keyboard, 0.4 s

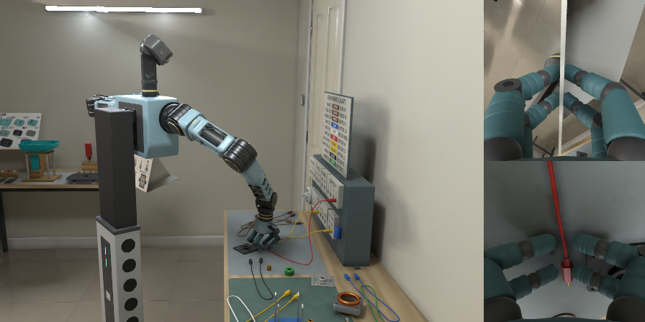R 94 716 1643, -4 100 7, -86 0 -52, 14, tips 19 -15 109, 19 15 109, -19 15 110, -19 -14 109. L -525 354 2287, -20 97 -15, 78 25 58, 0, tips 19 4 129, 19 -8 129, -19 -9 130, -19 3 129. Base. Camera 713, 0 21 98, 100 -1 0

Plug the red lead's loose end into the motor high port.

R> f3 middle 0 -1 0
